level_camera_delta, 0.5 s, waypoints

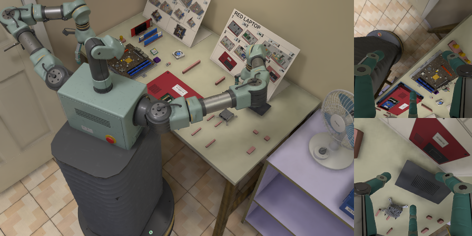R 358 1269 1162, 0 100 0, 73 0 -68, 104, tips 0 -60 147, 52 30 147, -52 30 147. L -403 1147 1285, 0 100 0, -46 0 89, 134, tips 0 75 146, 65 -37 147, -65 -37 146. Base. Camera 2136, 1 79 61, 100 -1 0

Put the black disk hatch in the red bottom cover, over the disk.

R500540502500500500501t500500500i500500500m500500500 L500500500500500500501t500500501i499500500m499500500 B500500500
